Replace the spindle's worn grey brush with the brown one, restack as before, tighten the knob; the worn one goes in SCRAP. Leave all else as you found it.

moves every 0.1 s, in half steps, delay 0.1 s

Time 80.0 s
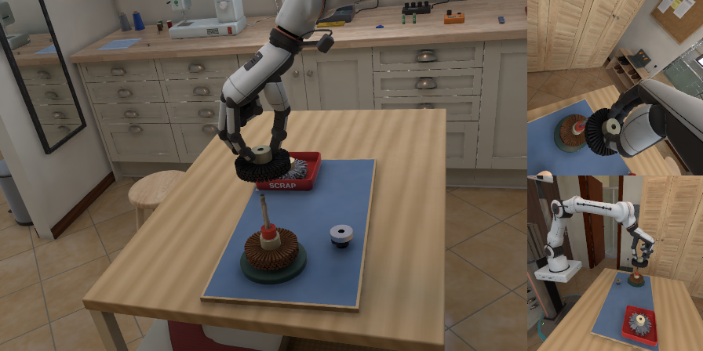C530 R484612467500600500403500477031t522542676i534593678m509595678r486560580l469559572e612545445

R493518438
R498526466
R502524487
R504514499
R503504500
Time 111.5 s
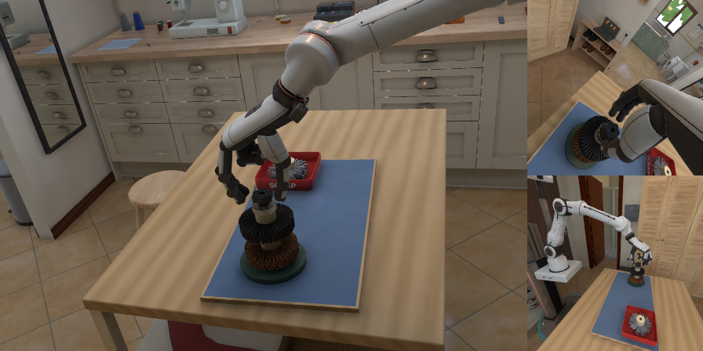C530 R481630461500600500403500525052t522527678i534601678m508601678r486557594l469556585e614542437

hold
R483500485
R464500474
R452500479
R452498496t500504500
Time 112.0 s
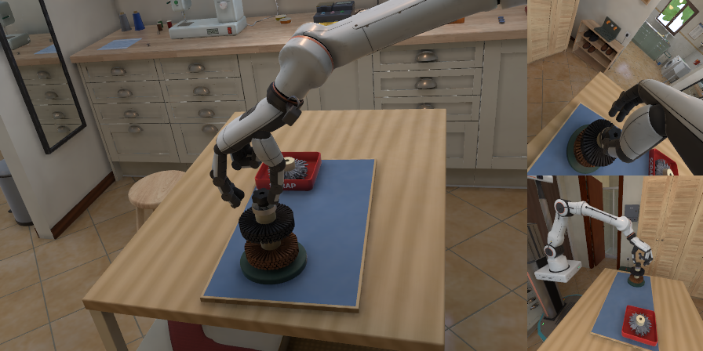C530 R476630458500600500403500525052t521527677i534601678m508601678r486557594l469556585e608546436

R450498517t499506500
R455498534t498507499
R482498553t497506499
R511496564
R540496553t500499500
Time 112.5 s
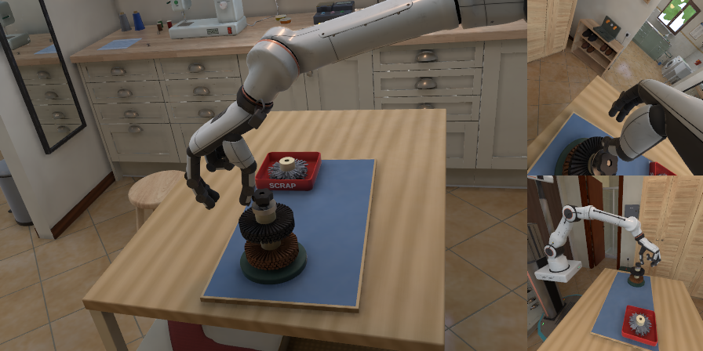C530 R467631465501600500403501525045t521534676i534601678m508601678r486557594l469556585e600552441

R556498533t500496500
R564496503
R561496478t501496501
R541498453501500499500
R519498444
